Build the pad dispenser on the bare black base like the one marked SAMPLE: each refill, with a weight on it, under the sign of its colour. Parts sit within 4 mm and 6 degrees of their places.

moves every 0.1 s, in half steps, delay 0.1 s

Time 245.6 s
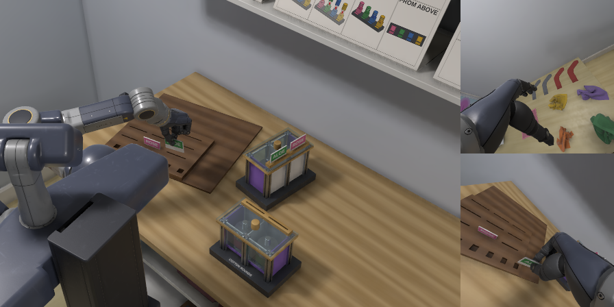C541 R467784584505600499559498581000t515537624i517550625m506545563r490542556l478542551e378740545 L312759519500600500585500447096t515512623i521394624m504394625r487393622l472396602e380762476

R576480408499508496500e561468546
R576480408499508498500t503512497r500501499
R576480410499508498500
R576480410499508496500
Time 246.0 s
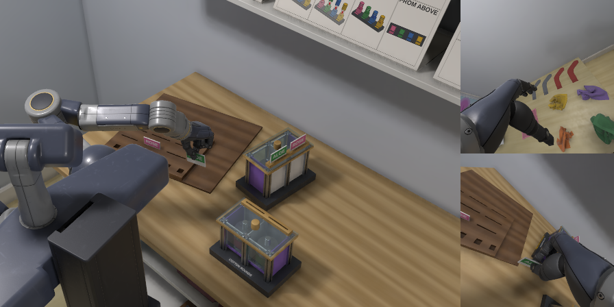C541 R484780565507600499563497577000t515537624i517550625m506545563r490542556l478542551e392733555 L312759519500600500585500447096t515512623i521394624m504394625r487393622l472396602e380762476

R576478408499508496500e616498547
R574478407499508498500e635524544
R576478410499508498500e644516527
R576480410499508498500e642498508
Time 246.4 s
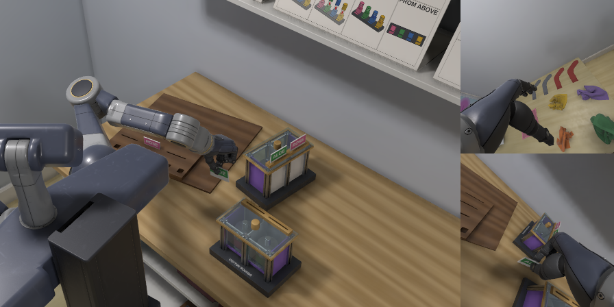C541 R501775546509600498568495573000t515537625i517550625m506545563r490543555l478542551e418733566 L312759519500600500585500447096t515512623i521394624m504394625r487393622l472396602e380761476

R576480408499508498500
R576480408499508498500
R576482408501506496500
R575488413501506496500
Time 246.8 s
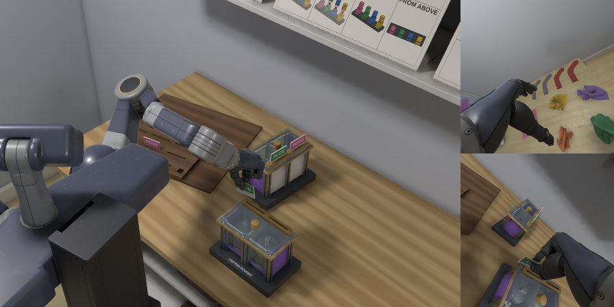C541 R517771526511599496572495569000t515537625i517550625m506545563r490543555l478542551e449730565 L312759519500600500585500447096t515512623i521394624m504394625r487393622l472396602e380761476

R569494422
R557502438499504498500
R542512457
R525518473
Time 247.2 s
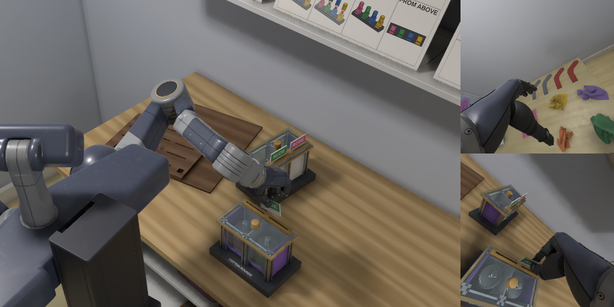C541 R532770510512599496574494567000t515537625i517550625m506545563r490543555l478542551e471727555 L312759518500600500585500447096t515512623i521394624m504394625r487393622l472396602e380761476

R512518486500502500500e510500494
R503514495e498494500
R499506498
hold
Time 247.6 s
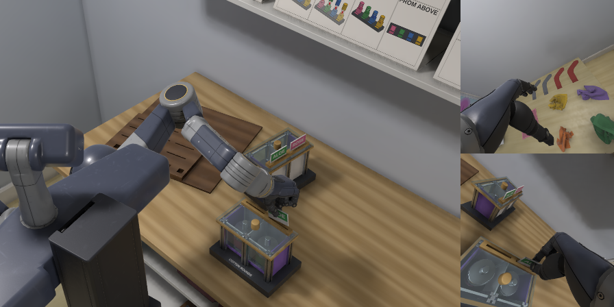C541 R536773507512599495575494566000t515537625i517550625m506545563r490543555l478542551e474727553 L312759519500600500585500447096t515512623i521394624m504394625r487393622l472396602e380761476

hold
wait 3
R500502498
hold
hold
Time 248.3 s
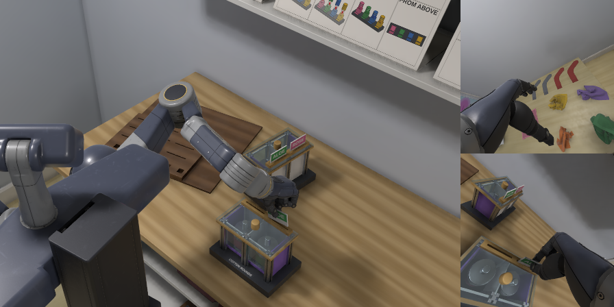C541 R535774507512599495575494566000t515537625i517550625m506545563r490543555l478542551e474727553 L312759519500600500585500447096t515512623i521394624m504394625r487393622l472396602e380761476

Rt503513496i501496498
hold
Rl501499501
Rt502510496i500496498
hold
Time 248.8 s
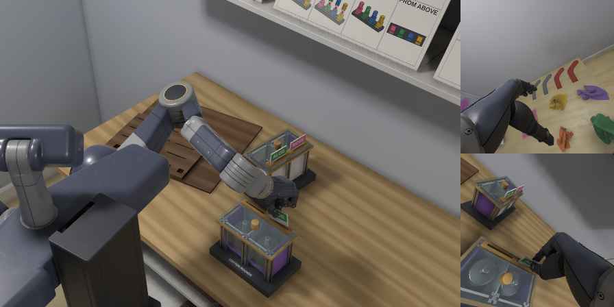C541 R535774507512599495575494566000t515538625i517551625m506545563r490543556l478542551e474727553 L312759519500600500585500447096t515512623i521394624m504394625r487393622l472396602e380761476

Rl501499501
hold
hold
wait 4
R504498499500504502500
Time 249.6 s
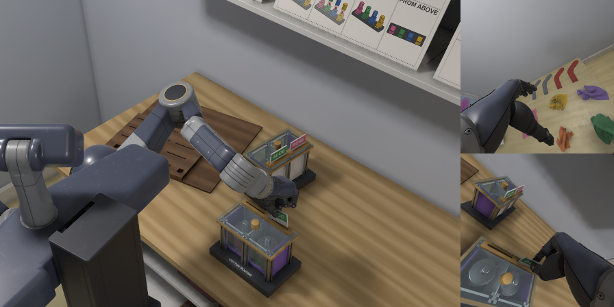C541 R535774507512599495575494566000t515537624i517550625m506545563r490543556l479540552e474727553 L312759519500600500585500447096t515512623i521394624m504394625r487393622l472396602e380761476

R506498499499506504500
R504504499499504504500
R500508498
R501510496505500505500
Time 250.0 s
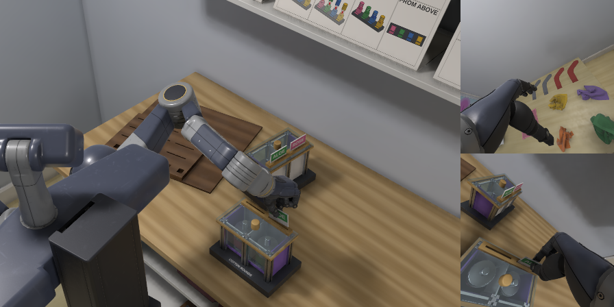C541 R536775507510599494577496564000t515537624i517550625m506545563r490543556l479540552e474728553 L312759519500600500585500447096t515512623i521394624m504394625r487393622l472396602e380761476

R503510495510500509500
R504508493510500509500
R503506495506500508500
R503504497503500505500
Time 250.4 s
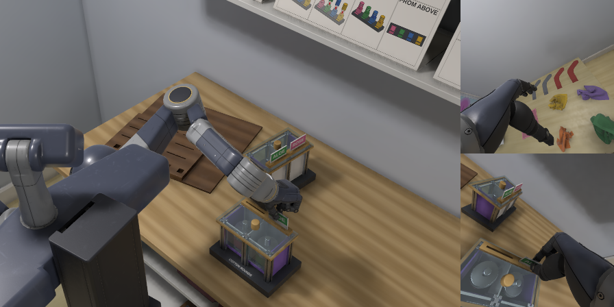C541 R536777507505600499577496564000t515537624i517550625m506545563r490543556l479540552e477728551 L312759519500600500585500447096t515512623i521394624m504394625r487393622l472396602e380761476

hold
hold
hold
hold
R501504496504500501500
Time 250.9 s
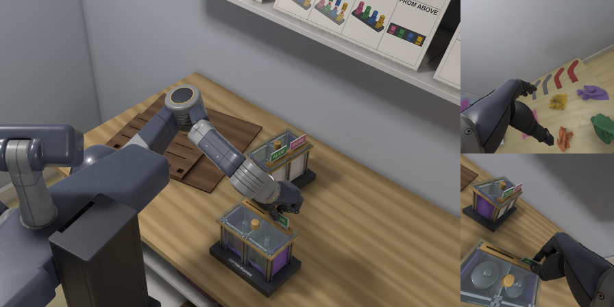C541 R537777507503600501577497564000t515537624i517550625m506545563r490543556l479540552e478728550 L312759519500600500585500447096t515512623i521394624m504394625r487393622l472396602e380761476

R503510495506500501500
hold
hold
hold
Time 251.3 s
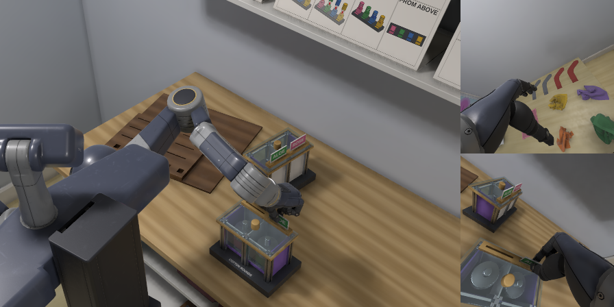C541 R537779507502600503577496564000t515538624i517550625m506545563r490543556l479540552e479728549 L312759519500600500585500447096t515512623i521394624m504394625r487393622l472396602e380761476

R500502498t502508497i501494498l500499501
Rt500503499i500498499l500500501
R500502498t500499500i500501500l500501500
R500500498t500498500i499503501l500501500
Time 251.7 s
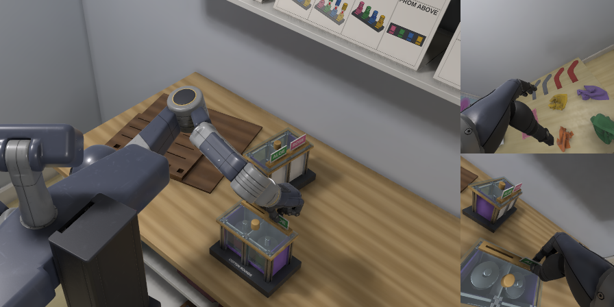C541 R537779507503600503577496564000t515536624i517550625m506545563r490543556l479540552e479728549 L312759519500600500585500447096t515512623i521394624m504394625r487393622l472396602e380761476

R500486498t500498500i499505502
R498470500t501497500i499506502e498496500
R490466506t501489500i498518501m500499505r500498504l501498502e490496506
R479474518500498500500t500491500i498514500m500500506r500499503l501499504e482506514
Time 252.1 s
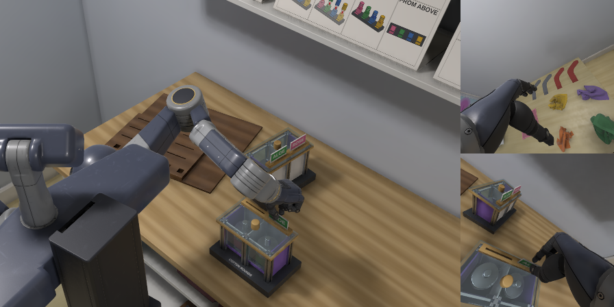C541 R537776507502600503577496564000t515534624i516553626m506545563r490543556l478541552e479727549 L312759519500600500585500447096t515512623i521394624m504394625r487393622l472396602e380761476

R460488537500496502500t500496500i499510499m500499505r500498507e455500534
R442502558500494502500t500501500i500502499m500500502r500499504l500500502e429496546
R429510571500494500500m500500502l500500502e409506552
R423518580500492500500m500501503r500500502e392518554
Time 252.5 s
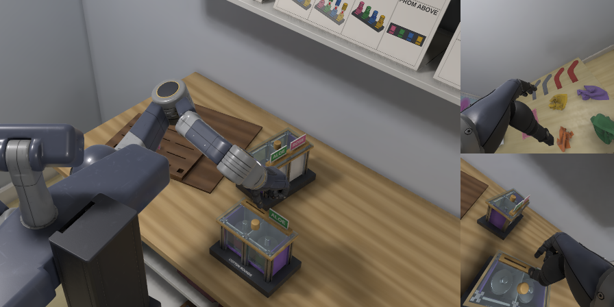C541 R529773515502600503575497566014t515526624i515566626m506544569r490540562l479540556e469727556 L312759518500600500585500447096t515512623i521394624m504394625r487393622l472396602e380761476

R422524584500492502500m500500502l500500502e381526547
R422526584500492502500m500500502r500500502e374530535
R424528584500490502500m500500502r500500502l500500502e366532525
R425528587500490502500r500500502e362532509
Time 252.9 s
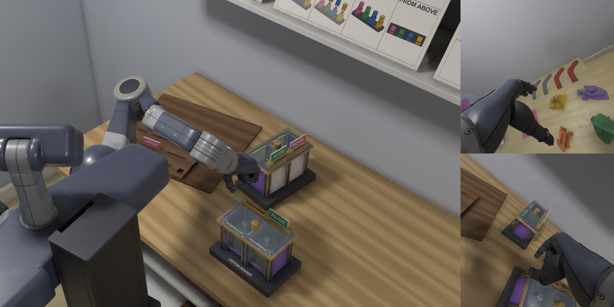C541 R509778536501600502571498571013t515527624i515566626m507544572r490540564l478539558e444732566 L312759519500600500585500447096t515512623i521394624m504394625r487393622l472396602e380762476

R427530587500490502500m500500502l501500501e367552496
R429530588500490502500
R429532588500490500500
R429532588500488500500
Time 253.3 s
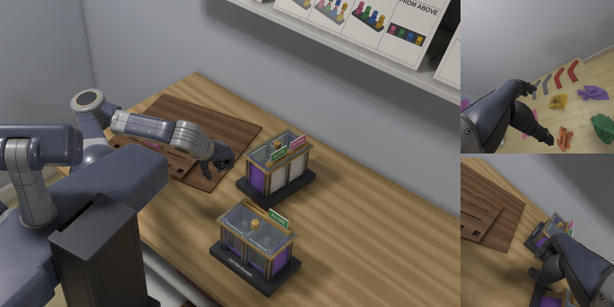C541 R493785556500600501565499576013t515527624i515566626m507544574r490540566l479539559e415742566 L312759519500600500585500447096t515512623i521394624m504394625r487393622l472396602e380761476

R428530589500488502500e395528451
R430528590500490502500e408520448
R430528590500490500500e425522446
R432528590500490500500e438520452
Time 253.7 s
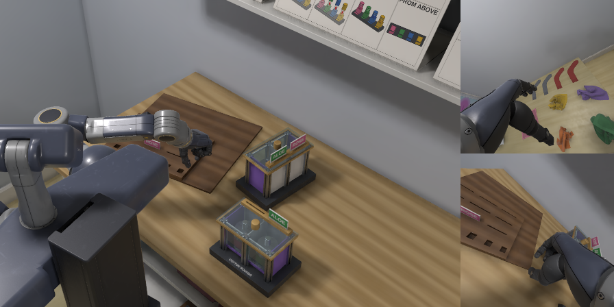C541 R477792575500600500559500581013t515527624i515566626m507544574r490540566l479539559e392749555 L312759519500600500585500447096t515512623i521394624m504394625r487393622l472396602e380762476

R430526590500490500500
R430526590500490500500
R430522592500490500500e472514470
R430522590500492502500e481508479
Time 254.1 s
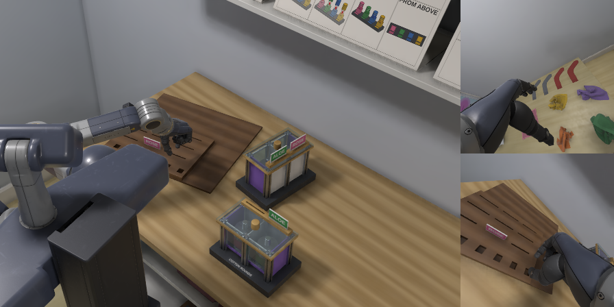C541 R462798596500600499553501585013t515527624i515566626m507544574r490540566l479539559e380754546 L312759519500600500585500447096t515512623i521394624m504394625r487393622l472396602e380762476

R435520581501494502500e487508485
R442520568502494500500e494512490
R454516553e496510493
R468512537500498500500
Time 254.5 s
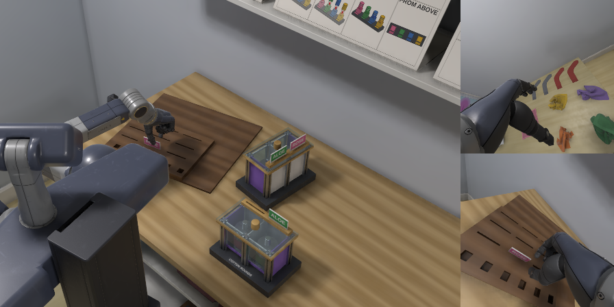C541 R448803613499600499548501588013t515527624i515566626m507544574r490540566l479539559e378756542 L312759519500600500585500447096t515512623i521394624m504394625r487393622l472396602e380762476

R480512524500498500500
R489512512
hold
hold
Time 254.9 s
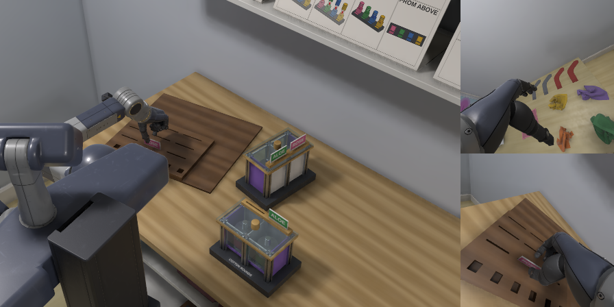C541 R444806618499600498547502588013t515527624i515566626m507544574r490540566l479539559e378757542 L312759519500600500585500447096t515512623i521394624m504394625r487393622l472396602e380761476

hold
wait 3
R502496499
hold
hold
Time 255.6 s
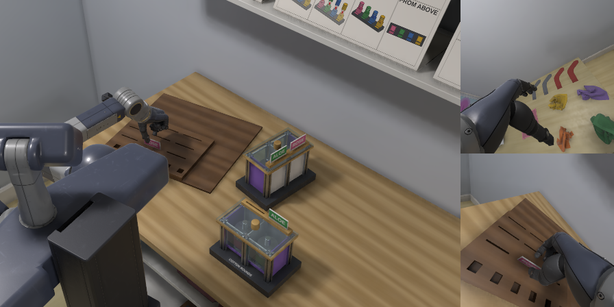C541 R444806618499600499547501588013t515527624i515566626m507544574r490540566l479539559e378757542 L312759519500600500585500447096t515512623i521394624m504394625r487393622l472396602e380761476

hold
R501508496502500500500t500505500i501494500
R501518496502500499500
R501522496t500505500i501493500
R500522498t499504500i500494500
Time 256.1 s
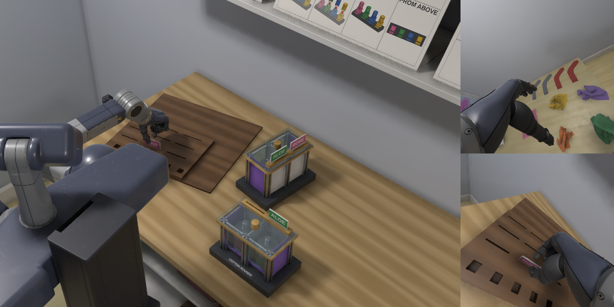C541 R444808618500600500547501588007t515531624i516562626m507544574r490540566l479539559e378759541 L312759519500600500585500447096t515512623i521394624m504394625r487393622l472396602e380761476

R500516498t499504500i500494500
R500508498t500504500i501493500
Rt500505500i501494499
Rt500505500
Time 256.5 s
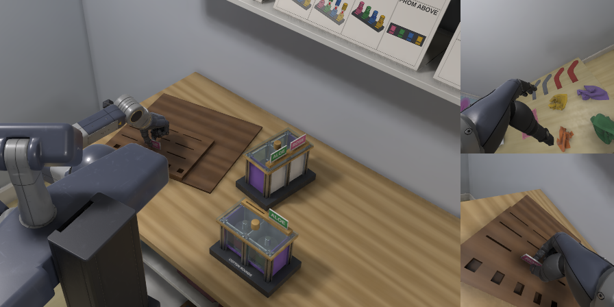C541 R444812618500600500548500588000t515535624i516555626m507544574r490540566l479539559e378761541 L312759519500600500585500447096t515512623i521394624m504394625r487393622l472396602e380761476

Rt500503500
Rt501504498i501494498
Rt501507497i501489497m500500497r500500497l500500498
Rt501509496i502488496
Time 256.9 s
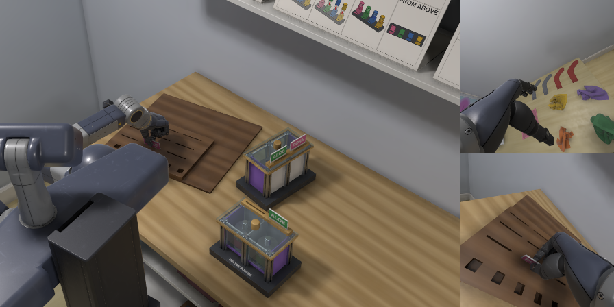C541 R444812618500600500547500588000t515538625i517553626m507544574r490540566l479539559e378761541 L312759519500600500585500447096t515512623i521394624m504394625r487393622l472396602e380761476

Rt501510497m500500497l501500497
Rm500500497r500500497
R501496496m500500497l501500498
R501482496m500500497r500500497l500500498
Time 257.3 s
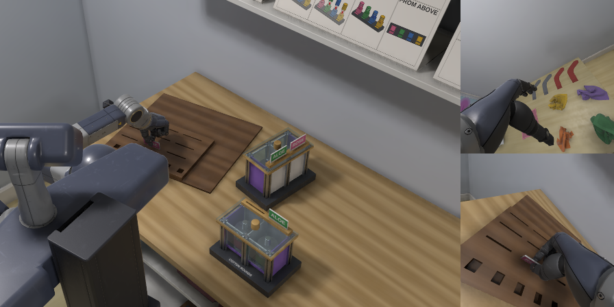C541 R444812618500600500548500588000t515538624i517551626m507544570r490540562l479539557e378761541 L312759519500600500585500447096t515512623i521394624m504394625r487393622l472396602e380761476

R501464496e497476505
R502444492m500500497r500500497l500500498
R508434483500502500500
R526436463500504500500m500500497r499501498l500501498
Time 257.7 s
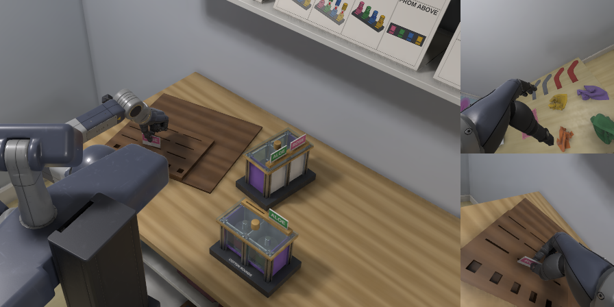C541 R444805618500600500548500588000t515538624i517551626m507544567r491540559l479539554e377757542 L312759519500600500585500447096t515512623i521394624m504394625r487393622l472396602e380762476

R545444441500504498500e499472504
R562454425500506498500m500501498r499501498l500501498e501474506
R568462416499508498500e507476512
R573468413499510496500e516484518
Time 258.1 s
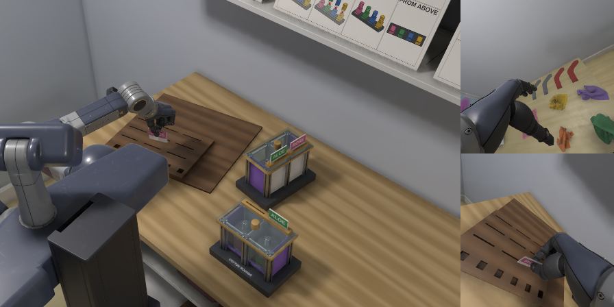C541 R451794609501600500550499587000t515538624i517551626m507544564r490541558l479540552e377751542 L312759519500600500585500447096t515512623i521394624m504394625r487393622l472396602e380761476

R573470411499510496500m500500499r500502499l500501499e519484521
R573472411499510496500e528484528
R573472411499510496500e537480534
R574476409499510498500
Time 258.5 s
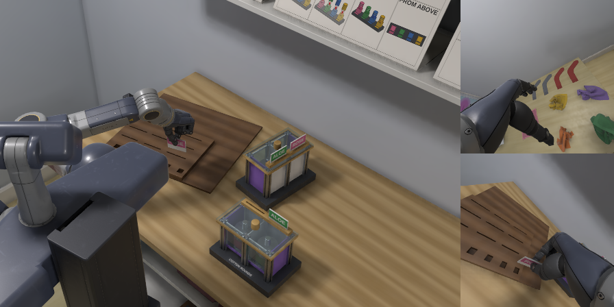C541 R469786588504600500557498582000t515538624i517551626m507545563r490542556l478542551e381747547 L312758519500600500585500447096t515512623i521394624m504394625r487393622l472396602e381761476

R572474409499510498500
R572474409499510496500e566474543
R572474409499512496500e572474542
R572476409499512496500e587470540
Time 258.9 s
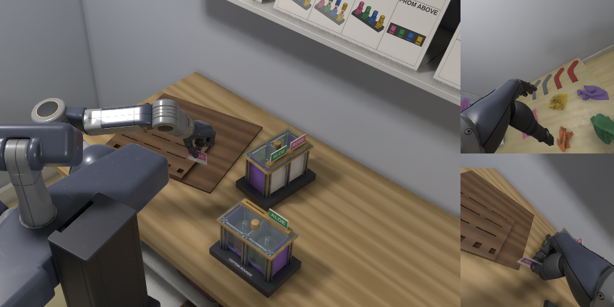C541 R483782571506600499562497578000t515538624i517551626m507545563r490543556l478542551e394742557 L312759519500600500585500447096t515512623i521394624m504394625r487393622l472396602e380761476

R572476409499510496500e598466537
R572476409499510496500e606468530
R571476406499510496500e616476522
R569476406499508498500e628496517
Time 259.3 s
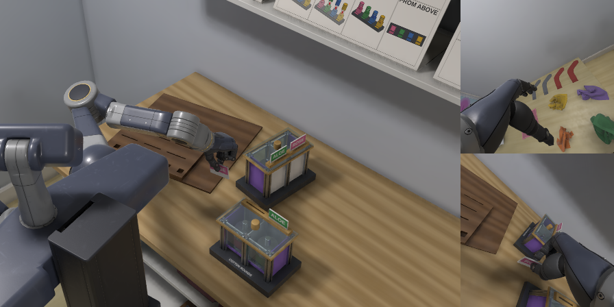C541 R501776549510600498569495572000t515538624i517551626m507545563r490543556l478542551e415734565 L312759519500600500585500447096t515512623i521394624m504394625r487393622l472396602e380761476

R566478407499508498500e629498505
R562484414499508498500t503510497i501491497e613484491
R554488425499506498500
R540494440499504498500
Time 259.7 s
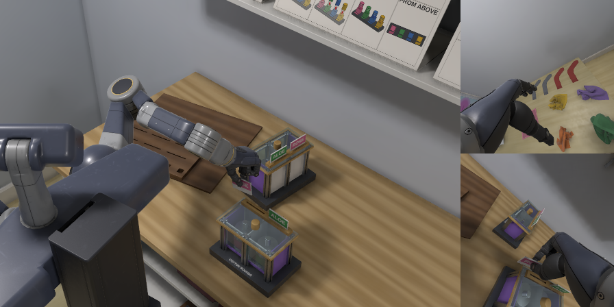C541 R515772530511599496573494568000t515538624i517551626m507545563r490543556l478542551e443731566 L312759519500600500585500447096t515512623i521394624m504394625r487393622l472396602e380761476

R528502455
R514510475500502498500e525492490
R505514489e503488497
R501510496e496494499
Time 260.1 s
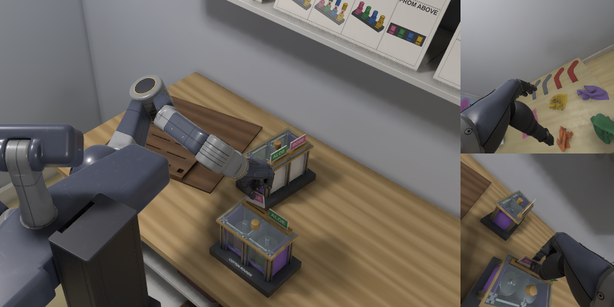C541 R522772520513599496574494566000t515538624i517551626m507545563r490543556l478542551e455729563 L312759518500600500585500447096t515512623i521394624m504394625r487393622l472396602e380761476

hold
hold
hold
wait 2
R500500498
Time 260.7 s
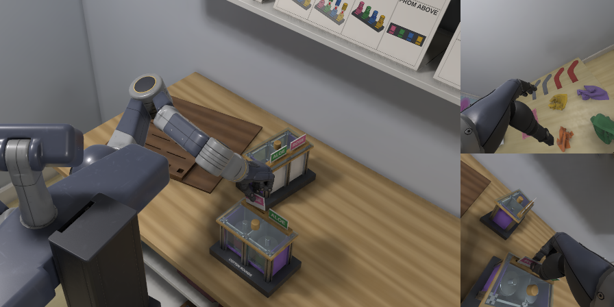C541 R522774520513599495575493566000t515538624i517551626m507545563r490543556l478542551e455728563 L312759519500600500585500447096t515512623i521394624m504394625r487393622l472396602e380761476

hold
hold
Rl501499501
hold
hold
Rl501499501
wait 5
R500500498503504503500
R500500498505508503500
R503504497
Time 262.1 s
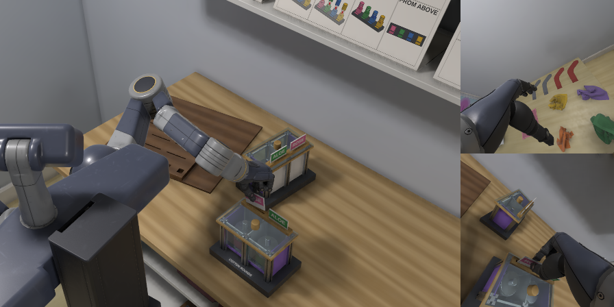C541 R522774521512599496575493565000t515538624i517551626m507545563r490543556l479540552e455728563 L312759519500600500585500447096t515512623i521394624m504394625r487393622l472396602e380761476

R500508498501502502500
R501510496505502505500
R503510495508500508500
R506508493508500508500
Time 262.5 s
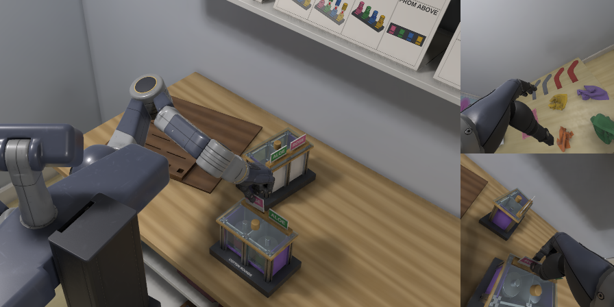C541 R522775521510599498577494563000t515538624i517551626m507545563r490543556l479540552e456728562 L312759519500600500585500447096t515512623i521394624m504394625r487393622l472396602e380761476

R504506493506500508500e522508493
R501504496505500505500
hold
hold
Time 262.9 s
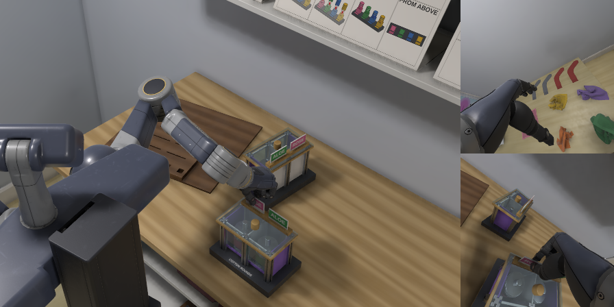C541 R522777520504600503578495563000t515538624i517551626m507545563r490543556l479540552e460728561 L312759519500600500585500447096t515512623i521394624m504394625r487393622l472396602e380761476

R501498496
hold
hold
hold
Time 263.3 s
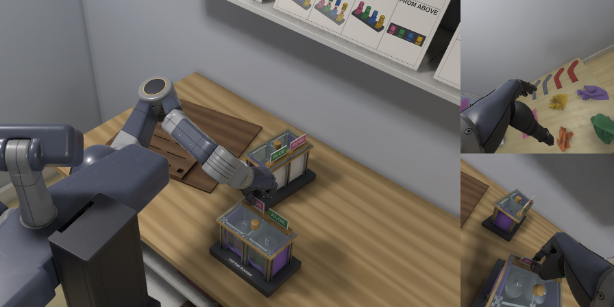C541 R522777520504600503578495562000t515538624i517551626m507545563r490543556l479540552e461728561 L312759519500600500585500447096t515512623i521394624m504394625r487393622l472396602e380761476

R501504496504500501500
R503510495505500503500
hold
R501502496502500500500
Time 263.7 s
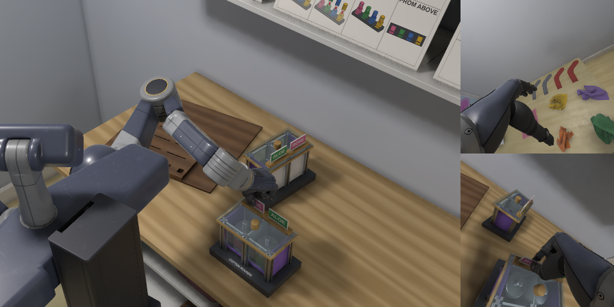C541 R522778520503600506578494562000t515538624i517551626m507545563r490543556l479540552e462728560 L312759519500600500585500447096t515512623i521394624m504394625r487393622l472396602e380761476

hold
hold
Rt502508498i501493498l500499501
R503502497t500503499i500498499l500500501
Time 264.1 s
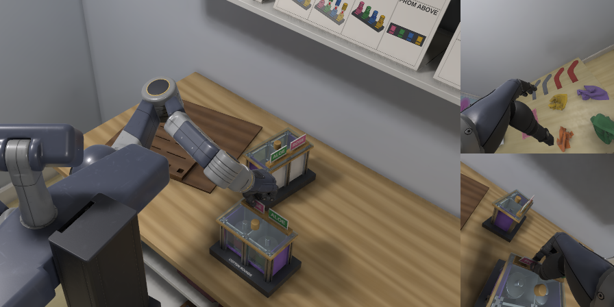C541 R522779520503600506578494562000t515538624i517551626m507545563r490543556l479540552e463728560 L312759519500600500585500447096t515512623i521394624m504394625r487393622l472396602e380761476

Rt500499500i500501500l500501500
R500498498t500498500i500503501l500501500
R500484498t500498500i499505501
R500464498t500497500i499507501e498498501
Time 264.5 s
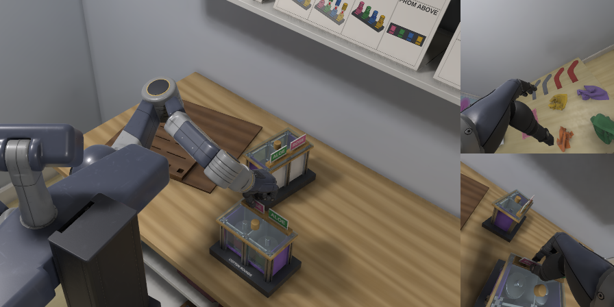C541 R523778520503600506578494562000t515535625i517551626m507545563r490543556l478540552e463728560 L312759519500600500585500447096t515512623i521394624m504394625r487393622l472396602e380761476

R495440503t501489500i498517501m500499505r500498504l500500502e496502501
R485426511t500482500i498523500m500499506r500499504l501498503e486506507
R462434530t500478500i499524500m500500506r500498507l501499505e456506518
R443450548t500486499i500517498m500500503e429512528
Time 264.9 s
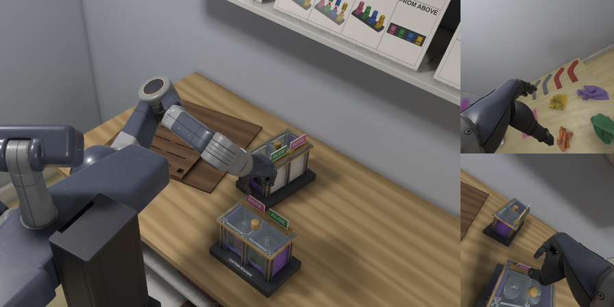C541 R520765522503600506578494562020t515522625i515569627m507544568r490541559l478539555e461728560 L312759518500600500585500447096t515512623i521394624m504394625r487393622l472396602e380762476

R434468558i500509499m500500505r500500503l500500503e408514529
R435482556m500499505r500500502e404518524
R445492546r500500502l500500502
R459496533
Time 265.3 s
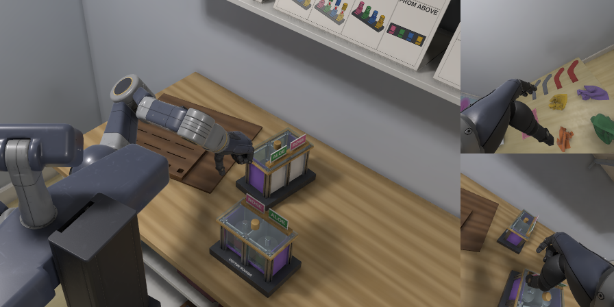C541 R506759535503600506578494562036t515512624i515582626m507543573r490541564l478539558e443731566 L312759519500600500585500447096t515512623i521394624m504394625r487393622l472396602e380762476

R472498522r500500502e450510504
R482498514e459496500
R492498506
hold
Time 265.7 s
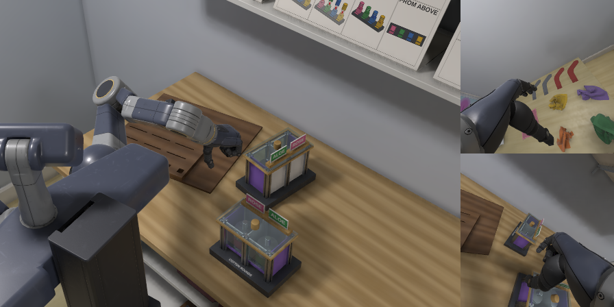C541 R500759540503600506578494562036t515511624i515582626m507543574r490541566l478539559e431733567 L312759519500600500585500447096t515512623i521394624m504394625r487393622l472396602e380761476

hold
R501500496
hold
hold
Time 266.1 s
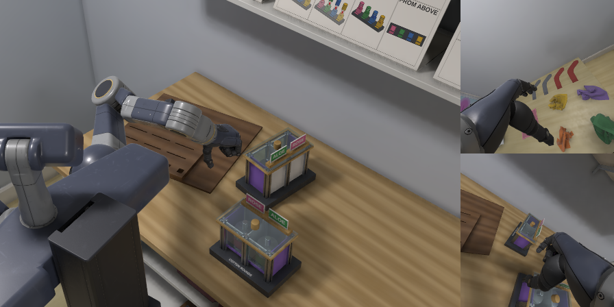C541 R500759540503600506578494562036t515511624i515582626m507543574r490541566l478539559e430733567 L312759519500600500585500447096t515512623i521394624m504394625r487393622l472396602e380761476

hold
hold
hold
hold
